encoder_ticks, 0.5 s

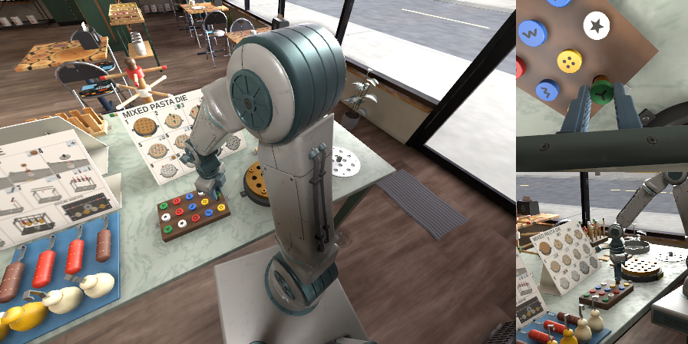R joints -18 13 8 128 -3 39 -25, 391 162 61, -1 0 -100, 80 -60 -1, 25. Torso joints 441. Camera -3 127 627, 61 -19 -77, -30 -95 0
1840,2193,2144,3509,2019,2495,1765,25,441

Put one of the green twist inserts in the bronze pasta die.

1952,2137,2093,3456,2042,2604,1586,10,441
